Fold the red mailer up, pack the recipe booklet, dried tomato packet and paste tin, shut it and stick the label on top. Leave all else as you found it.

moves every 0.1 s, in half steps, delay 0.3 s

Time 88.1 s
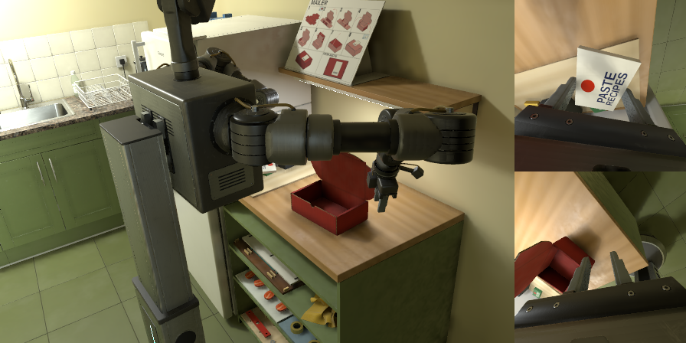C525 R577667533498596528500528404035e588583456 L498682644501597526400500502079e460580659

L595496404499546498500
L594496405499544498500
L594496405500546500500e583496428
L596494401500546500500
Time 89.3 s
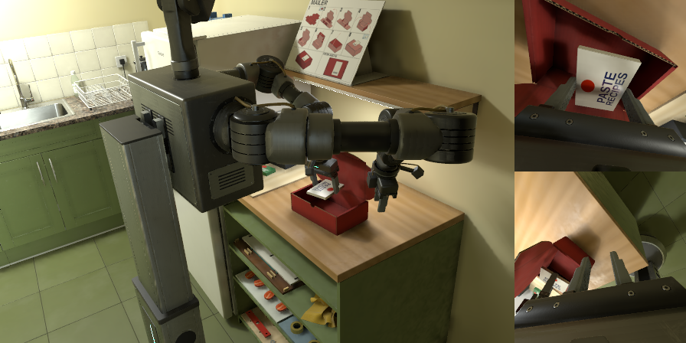C525 R577667533498596528500528404035e588583456 L548687592517597518428500569079e503587619

L497552502e507516480
L498530501e505510486
L497518500
L498508501
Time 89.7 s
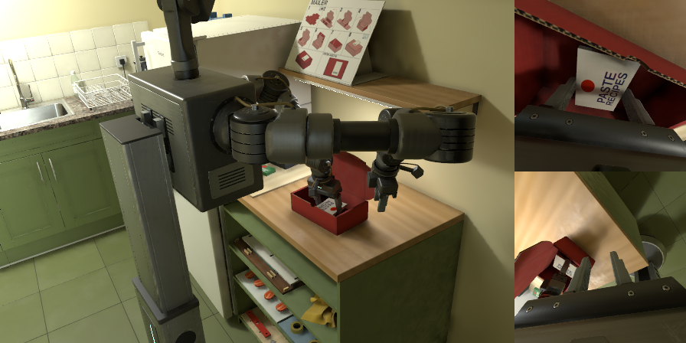C525 R577667533498596528500528404035e588583456 L549703591518597518428501569079e505596613

hold
hold
hold
hold
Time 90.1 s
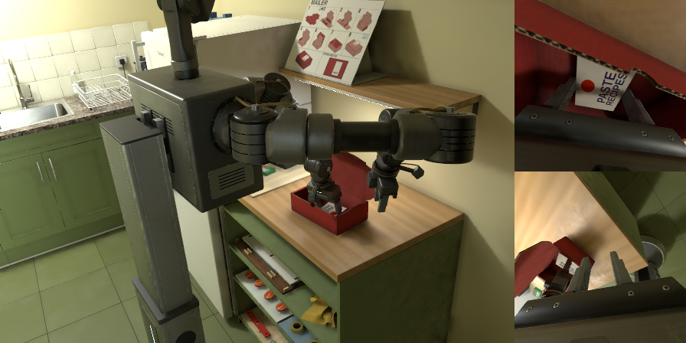C525 R577667533498596528500528404035e588583456 L548706591518597518428501569079e505597612

hold
hold
L498500501501500502515
hold
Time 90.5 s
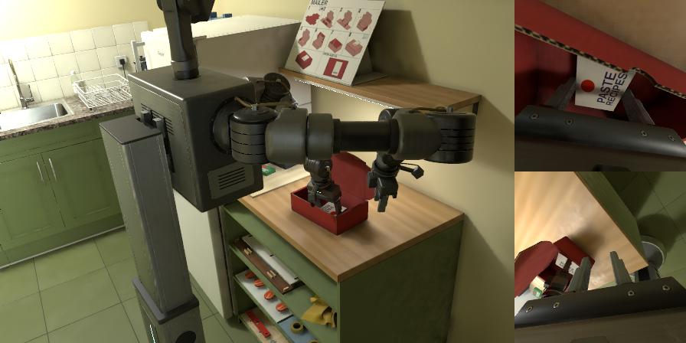C525 R577667533498596528500528404035e588583456 L548706591518597518428501569079e505597612

L500500500500500500500
hold
hold
hold
L500466500
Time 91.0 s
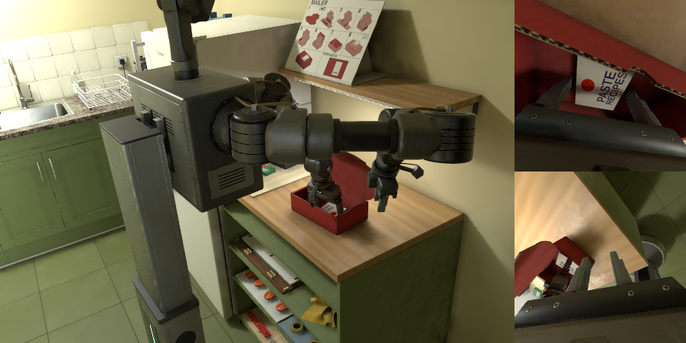C525 R577667533498596528500528404035e588583456 L548706591518597518428500569094e505597612

L492432503499496498492
L463404518488470491500
L426404538479444486486
L404408559476430481500
L405426574478434484500
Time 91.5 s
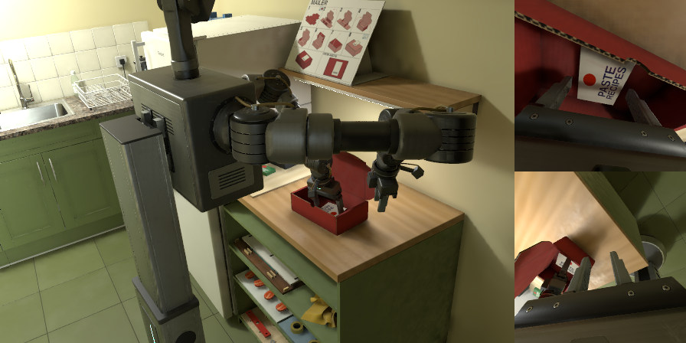C525 R577667533497596528500528404035e588583456 L546696592519597517424503565086e504589617

L415456596484450492500
L426486621492468503500
L431504634497480510500
L433508638499484508500
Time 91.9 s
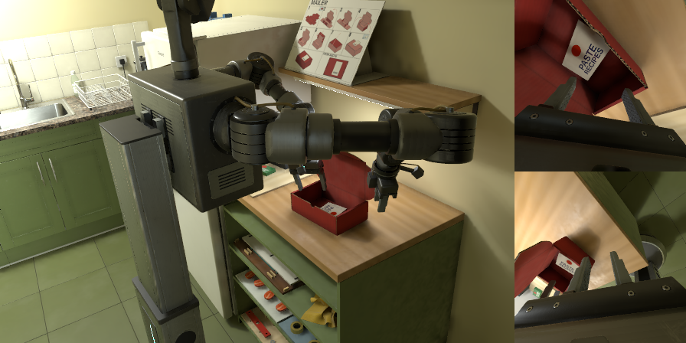C525 R577667533498596528500528404035e588583456 L531682603523596512407518531080e486580641

L433508638499484508500e402488559
L432508639499484508500
L434506639500482510500
L434508635500484510500
